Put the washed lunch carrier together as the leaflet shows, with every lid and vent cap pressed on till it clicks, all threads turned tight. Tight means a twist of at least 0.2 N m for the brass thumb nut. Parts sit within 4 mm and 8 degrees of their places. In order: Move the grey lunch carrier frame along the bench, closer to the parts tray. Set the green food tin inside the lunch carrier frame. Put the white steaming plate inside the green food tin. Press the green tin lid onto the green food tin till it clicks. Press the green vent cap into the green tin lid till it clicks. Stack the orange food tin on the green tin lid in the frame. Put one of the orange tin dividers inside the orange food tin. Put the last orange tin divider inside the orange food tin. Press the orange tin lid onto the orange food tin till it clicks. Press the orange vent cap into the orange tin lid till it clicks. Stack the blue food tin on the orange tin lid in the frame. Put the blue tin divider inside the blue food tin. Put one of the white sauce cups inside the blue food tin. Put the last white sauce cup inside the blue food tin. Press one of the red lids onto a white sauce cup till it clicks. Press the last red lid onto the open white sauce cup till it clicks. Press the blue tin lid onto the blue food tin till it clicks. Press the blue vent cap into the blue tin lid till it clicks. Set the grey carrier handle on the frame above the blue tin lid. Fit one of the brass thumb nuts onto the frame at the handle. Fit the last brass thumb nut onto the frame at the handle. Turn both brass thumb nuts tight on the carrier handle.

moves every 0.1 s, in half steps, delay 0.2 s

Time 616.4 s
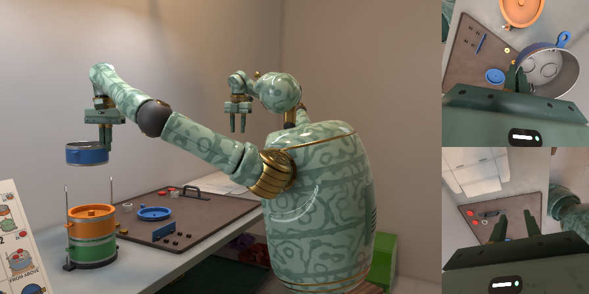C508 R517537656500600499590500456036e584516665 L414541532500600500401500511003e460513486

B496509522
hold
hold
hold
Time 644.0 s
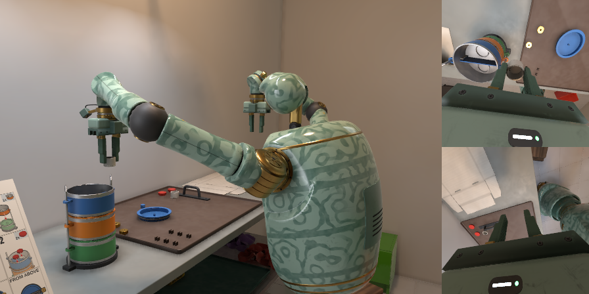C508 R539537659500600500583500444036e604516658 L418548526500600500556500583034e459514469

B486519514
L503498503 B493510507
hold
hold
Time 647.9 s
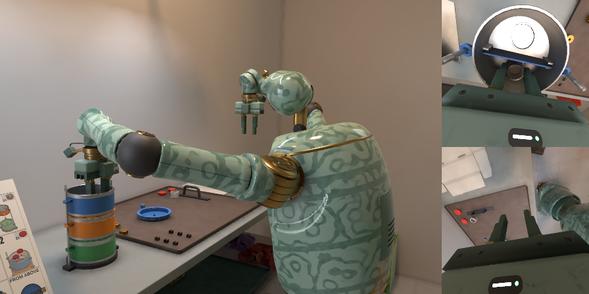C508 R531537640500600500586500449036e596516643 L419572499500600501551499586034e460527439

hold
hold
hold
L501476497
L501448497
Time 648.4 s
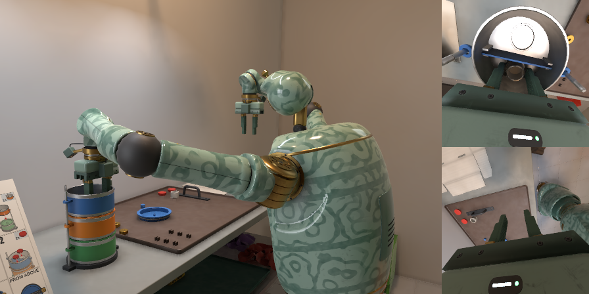C508 R531537640500600500586500449036e596516643 L419573499500600501551499586044e460527439

L502420499
L503408501
L502420499
L502448499
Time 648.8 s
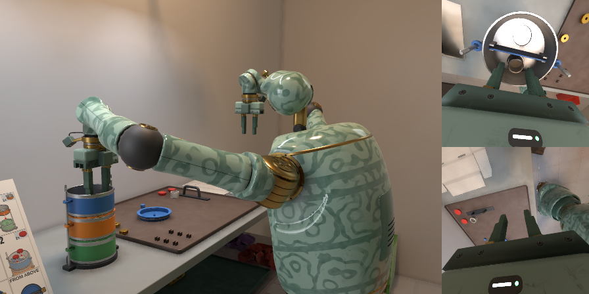C508 R531537640500600500586500449036e596516643 L419562499500600501551499586044e461522441

L500474500
L500492500
hold
hold
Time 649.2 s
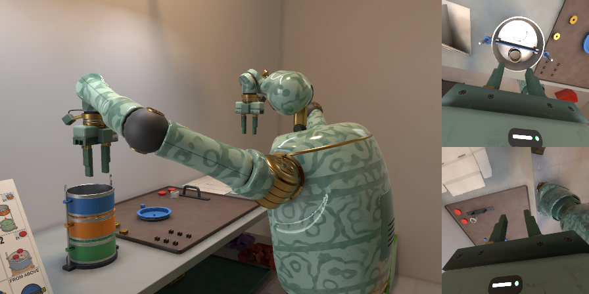C508 R531537640500600500586500449036e595516643 L420550499500600501551499586044e463516444

B500500499
B502496492
B506490480
B509484466
B512477452
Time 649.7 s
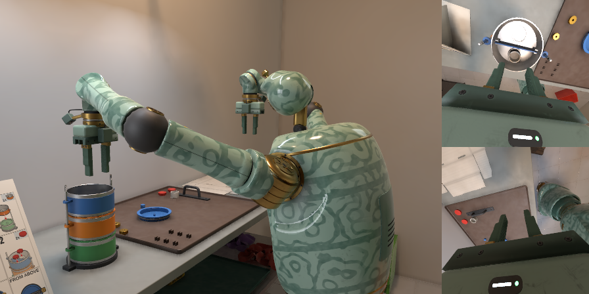C508 R532537640500600500586500448036e597516643 L419550500500600501552499586044e462515446

B514472442
B516468435
B517466430
B518466428
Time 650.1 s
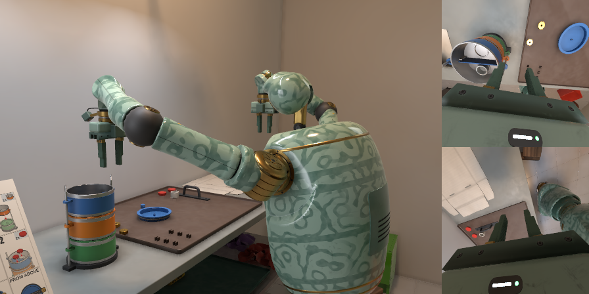C508 R552537658500600500578500437036e617516651 L421550535500600501563499578044e456515474

B517467430
B515469435
B514472442
B512477453
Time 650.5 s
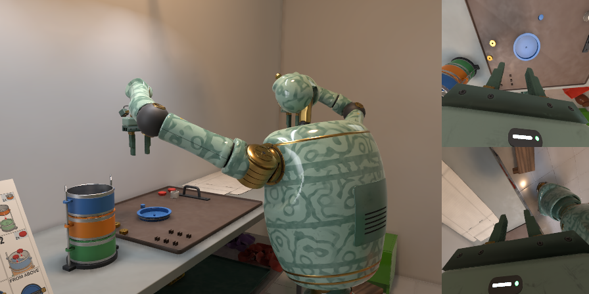C508 R588537678500600500562500422036e649516658 L433550587501600501578499562044e454515519

B509483466
B506490479
hold
hold
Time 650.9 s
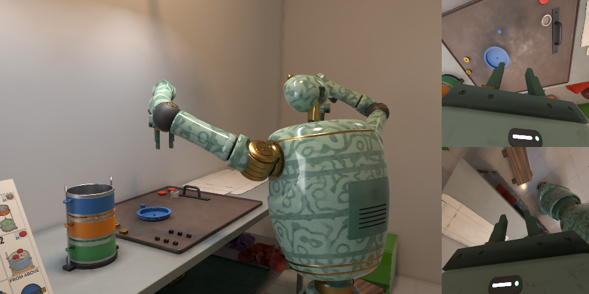C508 R615537688500600499550500413036e672516658 L449550620500600500587499550044e459515550

hold
L501498498
hold
hold
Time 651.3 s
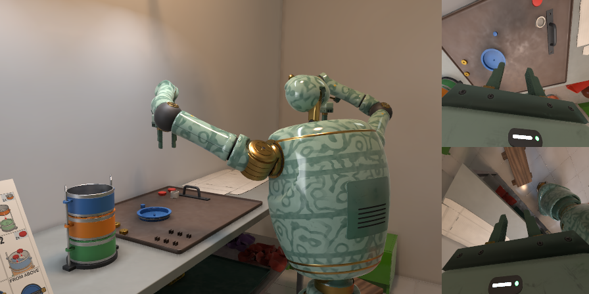C508 R617537688500600500549500413036e674516658 L449550622501600501587499549044e460515553

hold
L501514511500508500504
L505534526500518500500
L507558543500530500500
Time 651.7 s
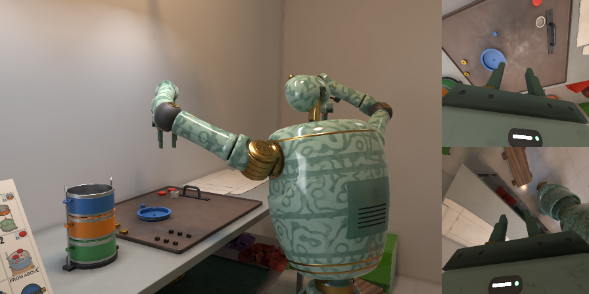C508 R617537688500600500549500413036e674516658 L450550622501600501587499549044e460515553

L506576558500540500500
L506584563500544500500
L508586567502544501500
L508586567502546501500
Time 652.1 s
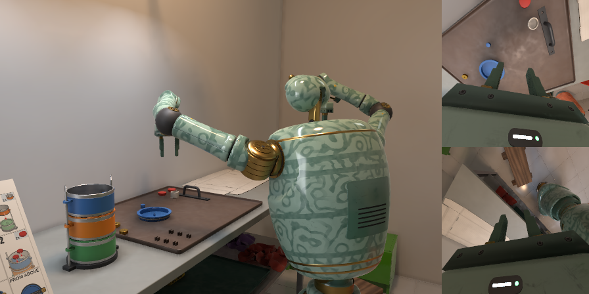C508 R617537688500600500549500413036e674516658 L451562631501600500596499529048e459520561

L508586567502546501500
L507588566502546501500
L508588562502544501500
L505574542502528501500
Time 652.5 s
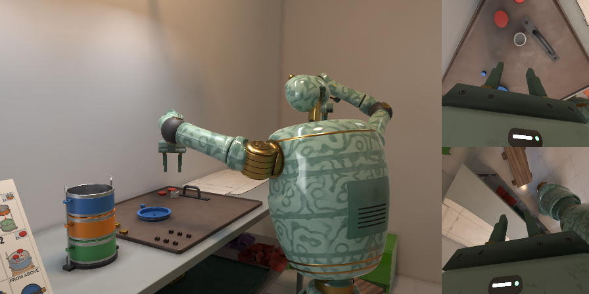C508 R617537688500600500549500413036e674516658 L452581646501600500600499495048e462529575

L502556520502514501500
L501530506
hold
hold
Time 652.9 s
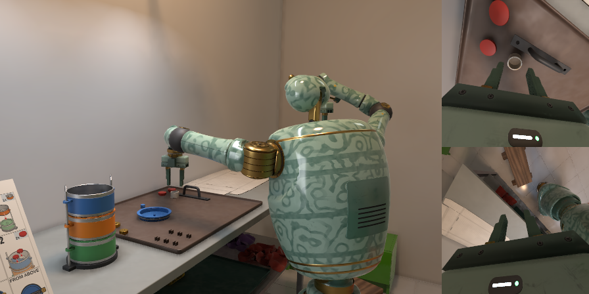C508 R617537688500600500549500413036e674516658 L453598656500600500596500473048e467538585

hold
hold
L500516497
L498534496497500500500
L498538496
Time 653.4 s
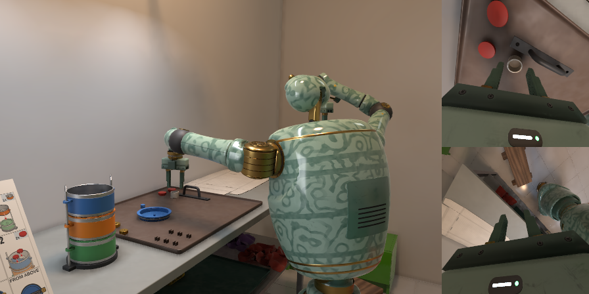C508 R617537688500600500549500413036e674516658 L453599656500600501596500473048e467539585

L500532497500500500500
L501518498
L501506498
hold
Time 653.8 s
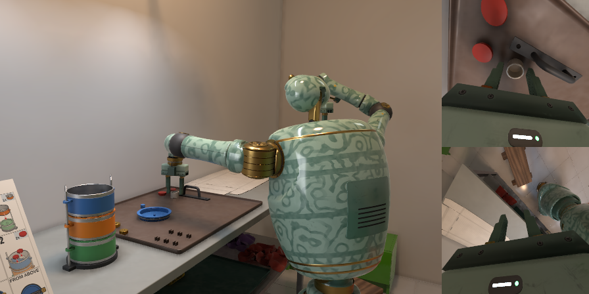C508 R617537688500600500549500413036e674516658 L453607656500600499596500473048e467543585

hold
L500498500500500500497
L500498500500500500496
hold
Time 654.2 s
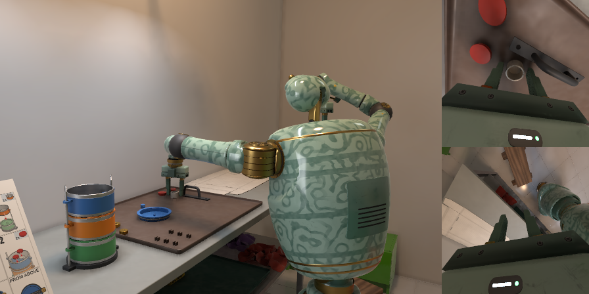C508 R617537688500600500549500413036e674516658 L453608656500600500596500473046e467544585

L501498498500500500497
hold
L500498497500500500497
hold
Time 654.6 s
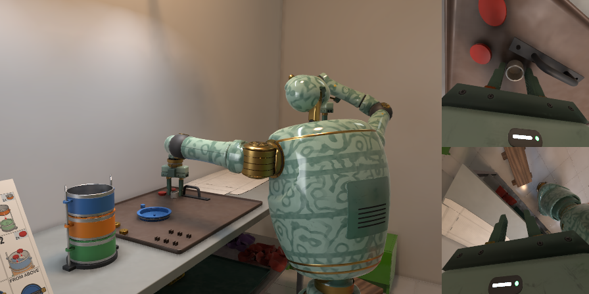C508 R617537688500600500549500413036e674516658 L453607656500600500596500473041e467544585

L500498500500500500497
hold
L501500498500500500497
hold
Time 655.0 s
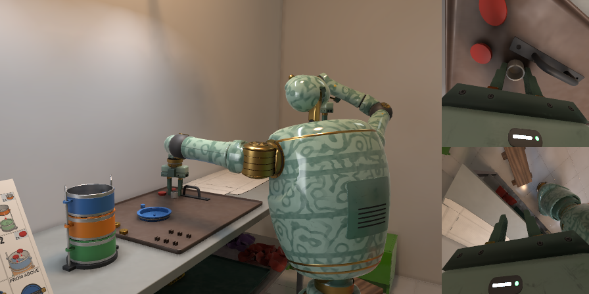C508 R617537688500600500549500413036e674516658 L453607656500600499596500473036e467544585

hold
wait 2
L498472496
L493442487502496501500
L482424468502482501500
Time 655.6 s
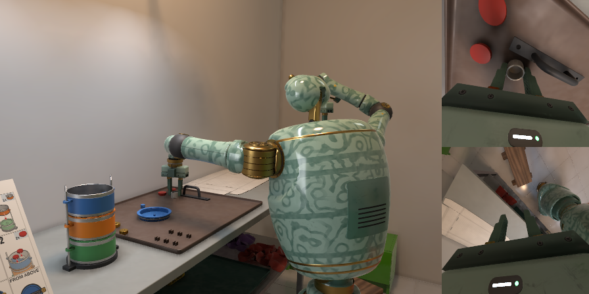C508 R617537688500600500549500413036e674516658 L453607656500600499596500473034e467544585

L471418447500466500500
L462416435500458500500
L459418430500456500500
L460420428498458499500
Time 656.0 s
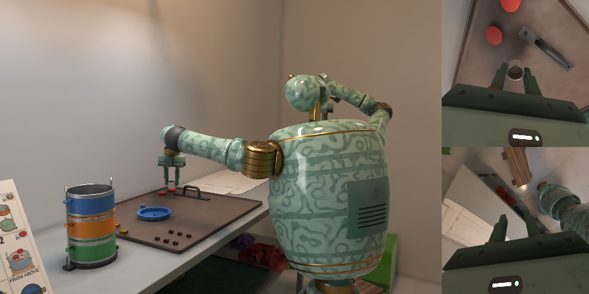C508 R617537688500600500549500413036e674516658 L449592649500600500599501486034e463535578

L461420429498458499500
L460420431500456500500
L460420431500458500500
L459420430498458499500
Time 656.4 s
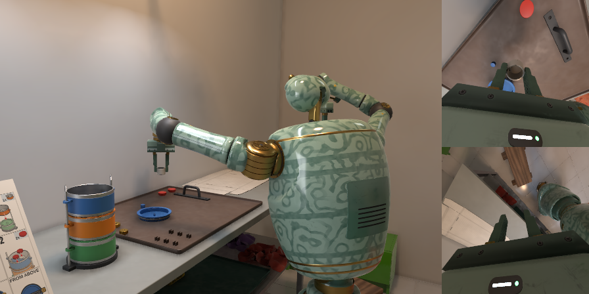C508 R617537688500600500549500413036e674516658 L440575634500600500598500518034e458527564

L460422431498458499500
L464428436499462502500
L469436445499468502500
L478456463500478500500
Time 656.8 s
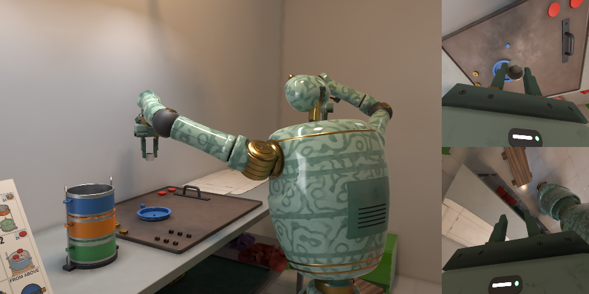C508 R617537688500600500549500413036e674516658 L431557619501600501588499548034e458519553

L488478480498488499500
L496492492497494500500
L500496497499498502500
hold
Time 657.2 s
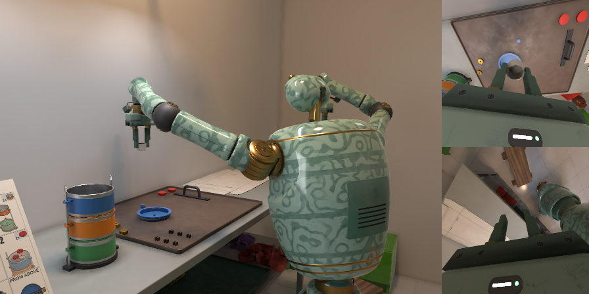C508 R617537688500600500549500413036e674516658 L426548610501600501578499563034e459515549

hold
hold
hold
B498502503
B493508512
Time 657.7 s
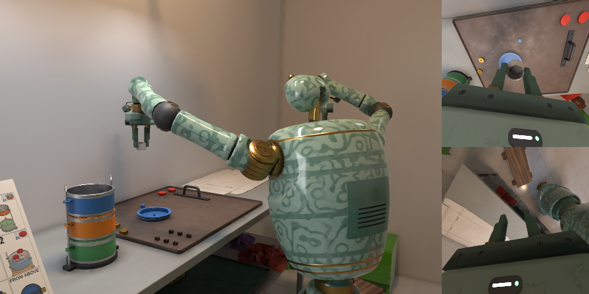C508 R617537688500600500549500413036e674516658 L426547610500600500577500563034e459515549

B486516526
B479524539
B473529548
B469533554
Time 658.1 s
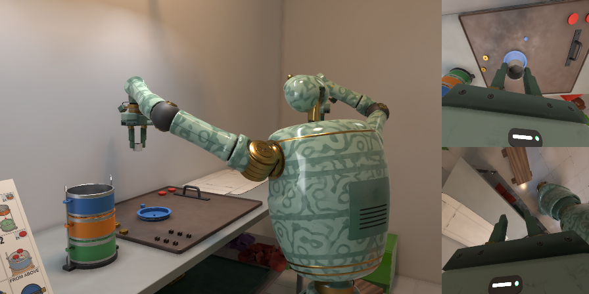C508 R611538685500600499552500415036e668516657 L423547600500600500575501566034e458515540

B468534557
B468534556
B470532552
B475527545
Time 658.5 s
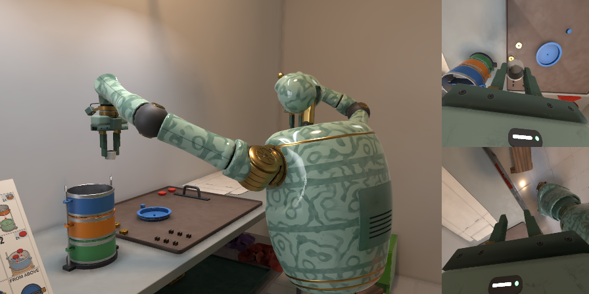C508 R582537666500600500565500424036e644516648 L410547552500600500563500578034e455515499

B481522536
B488514523
hold
hold
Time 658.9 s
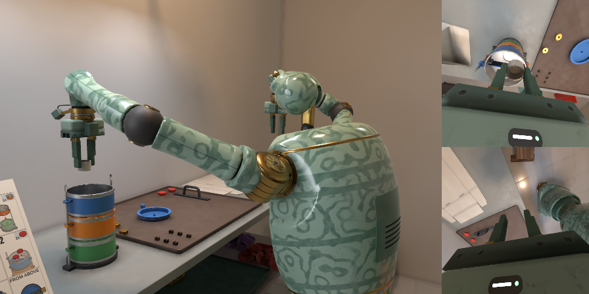C508 R560537647500600500575500434036e624515638 L406547509500600501552500586034e458515464

hold
hold
hold
hold
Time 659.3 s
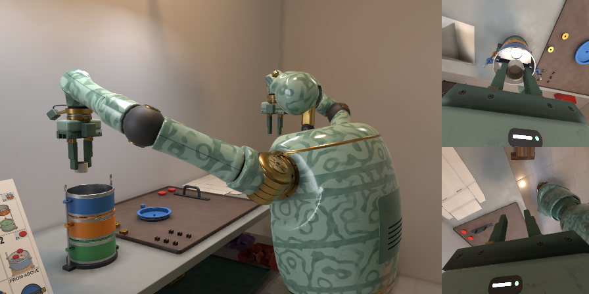C508 R558537646500600500576500435036e622516637 L406547506500600500550500586034e458515460

hold
L503520501
L502546499
L500570500
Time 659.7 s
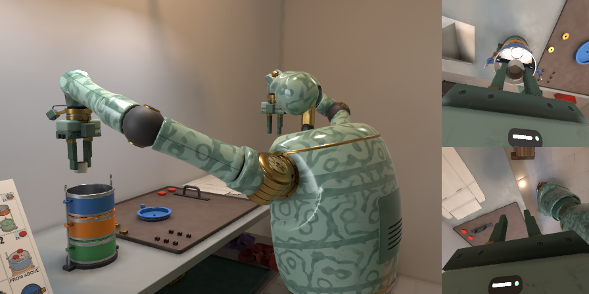C508 R558537645500600500576500435036e622516637 L406547505500600500550500586034e458515460

L501580502503500501500
L504568502
L503544501
L503522501
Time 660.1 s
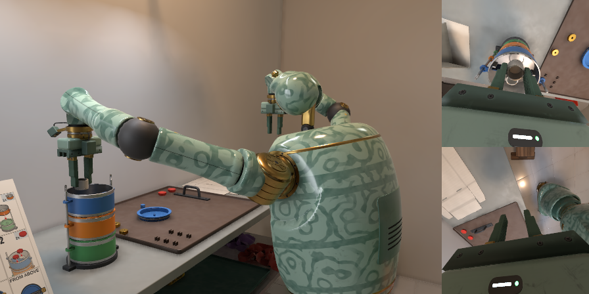C508 R558537645500600500576500435036e622516637 L406562506500600500550500586034e456523455

hold
hold
hold
hold
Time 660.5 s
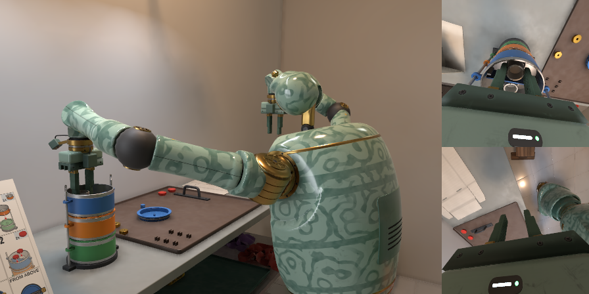C508 R558537645500600500576500435036e622516637 L406568506500600501550499586034e456526453

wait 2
L500500500500502500500
L500506500
L501510502
L501510502
L501510502502500499500
L500510500
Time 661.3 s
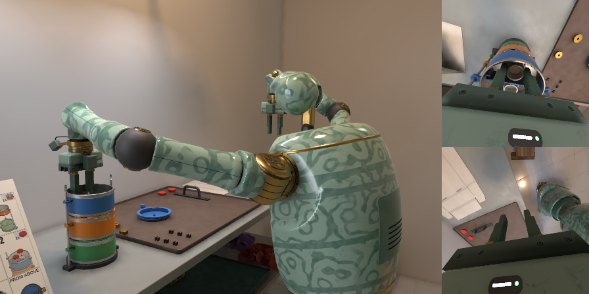C508 R558537645500600500576500435036e622516637 L406569506500600501551499586034e455527454

L502510499
L502510499
L500508500
hold
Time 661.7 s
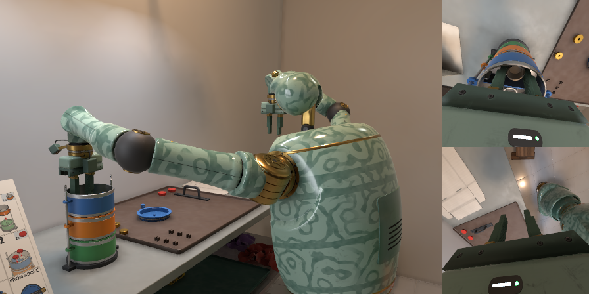C508 R558537645500600500576500435036e622516637 L406572507500600502551498586034e455528453

hold
hold
hold
L500500500
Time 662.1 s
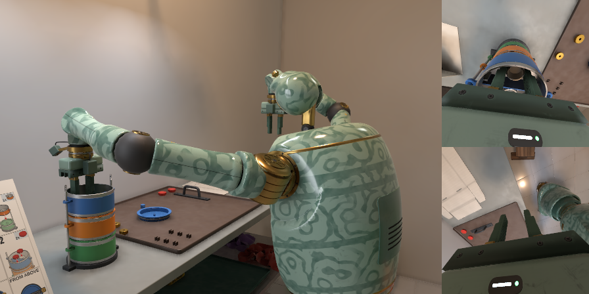C508 R558537645500600500576500435036e622516637 L406573507500600502551498586034e455529453

hold
hold
hold
hold
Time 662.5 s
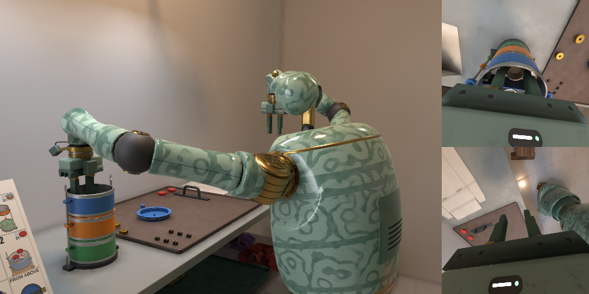C508 R558537645500600500576500435036e622516637 L406573507500600502551498586034e455528453

hold
hold
hold
L502500499500500500510
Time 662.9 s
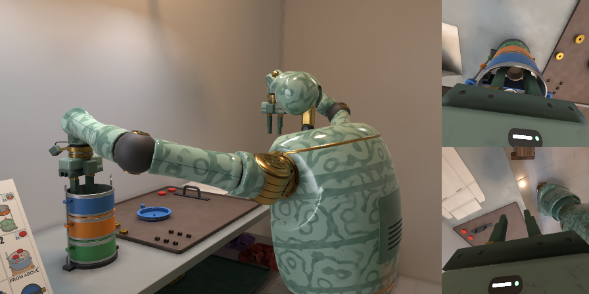C508 R558537645500600500576500435036e622516637 L406573507500600502551498586034e455528453

hold
hold
L500498500
hold
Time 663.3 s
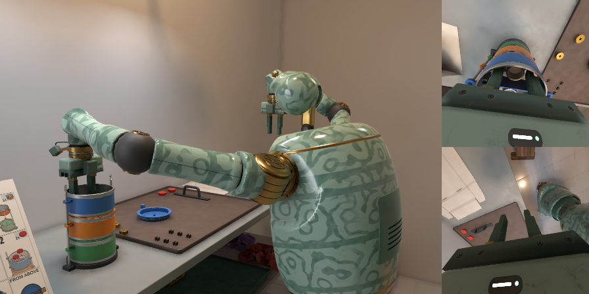C508 R558537645500600500576500435036e622516637 L406573507500600501551499586044e455529453

hold
L501474497
L501448497
L502420499
L500408500
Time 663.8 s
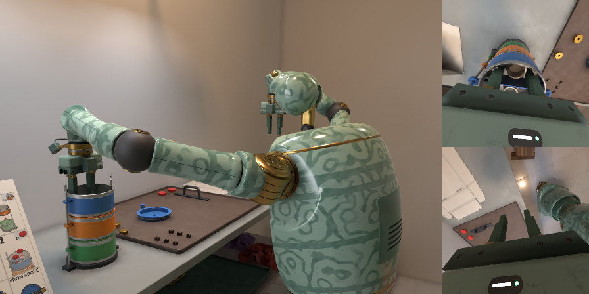C508 R558537645500600500576500435036e622516637 L406569506500600502551498586044e455528454

L501420502
L502446499
L502474499
L500492500
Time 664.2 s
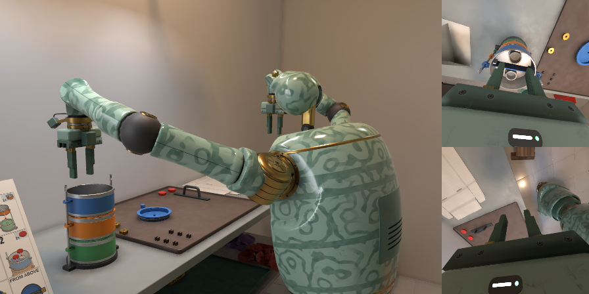C508 R558537645500600500576500435036e622516637 L406552507500600502551498586044e457519458

hold
hold
hold
B501499497
B503497489
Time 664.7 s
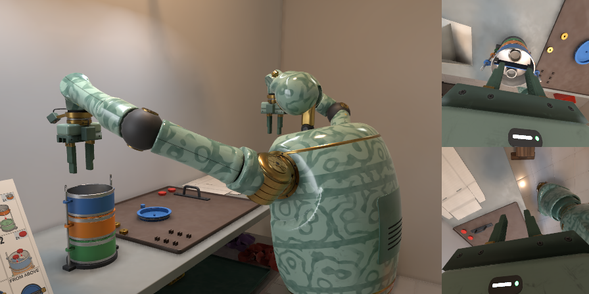C508 R558537645500600500576500435036e622516637 L406550507500600502551498586044e458517459

B506493477
B509489465
B512486453
B514483445
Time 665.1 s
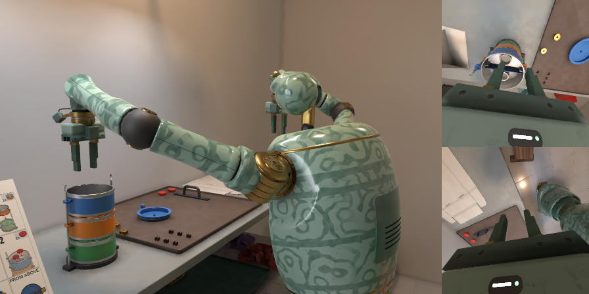C508 R565537649500600500573500431036e626516638 L406550518501600502555498583044e456517466

L502498499 B516481437
B518479430
B519477425
B519476425
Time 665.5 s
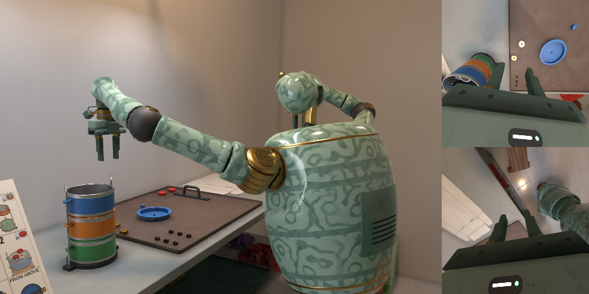C508 R592537661500600500560500420036e648516639 L413550560501600502569498572044e452517497

B519476425
B518478427
B517479430
B516481437
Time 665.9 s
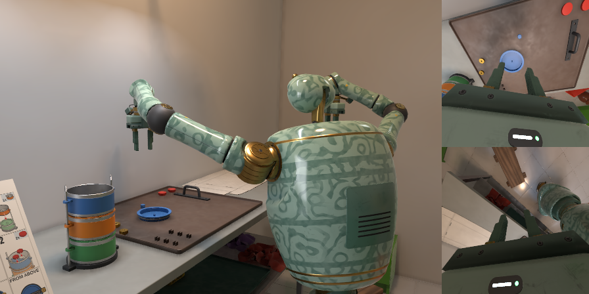C508 R629537670500600500539500408036e679516635 L432550613501600501584499554044e456517542

B514483445
B512486455
B509489465
B506493477
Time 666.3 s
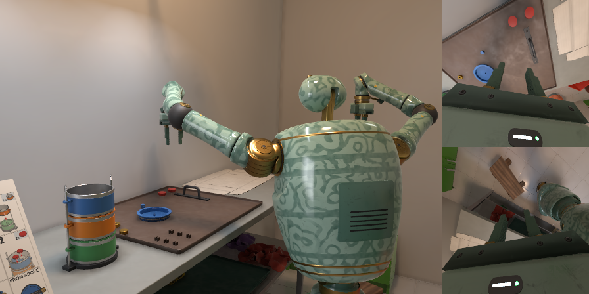C508 R660537670500600500522500402036e704516625 L456550651501600501593499538044e467517579

B503497489
hold
hold
hold
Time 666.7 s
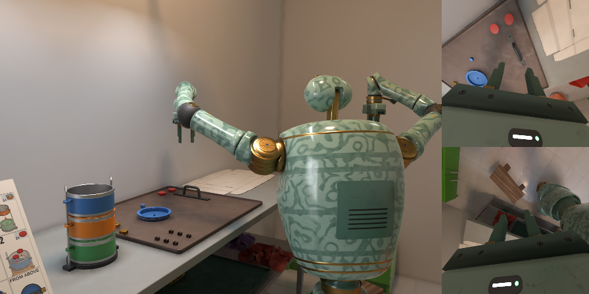C508 R670537668500600500516500401036e713516621 L465550662501600501595499532044e473517592

hold
hold
hold
L497506501500508500500
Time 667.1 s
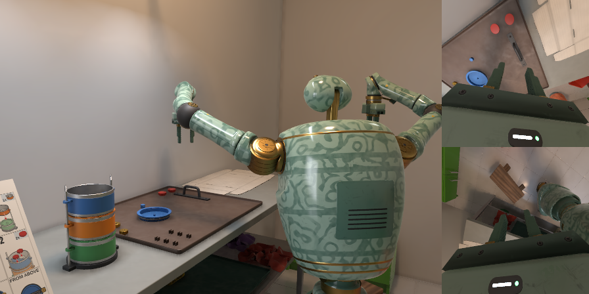C508 R670537668500600500516500401036e713516621 L464550661501600501595499532044e473517592

L496514505498518499500
L491526508498532499500
L486538512496544499500
L482544515496552501500
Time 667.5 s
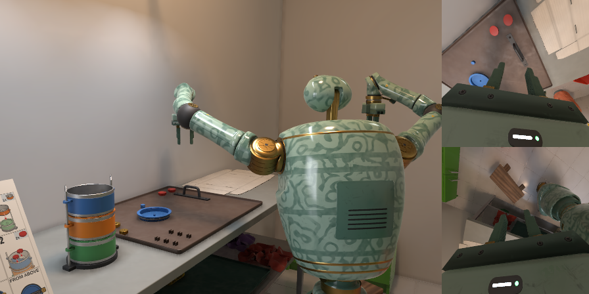C508 R670537668500600500516500401036e713516621 L464552662502600500597498523044e473517593

L484548518496558501500
L482550517496562501500
L480550517497560501500
L479548519497560503500
